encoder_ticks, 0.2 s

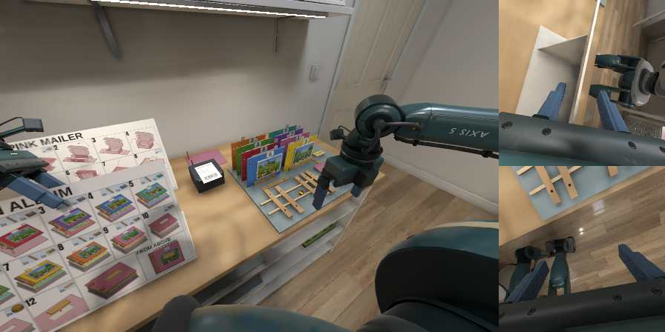R joints -8 101 17 133 -76 89 -134, 302 -333 198, 0 0 -100, 0 -100 0, 110. L joints 100 53 -95 73 -45 99 -47, 472 262 247, -31 -57 -76, -87 -16 47, 50. Torso joints 371. Base. Camera 111 -30 513, 75 -27 -61, -34 -94 0
1960,3193,2239,3564,1179,3062,518,110,3186,2652,968,2883,1538,3176,1515,50,371,0,0,2048

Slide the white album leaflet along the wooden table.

1959,3193,2238,3565,1179,3062,519,110,3184,2652,968,2883,1537,3175,1514,10,371,0,0,2048
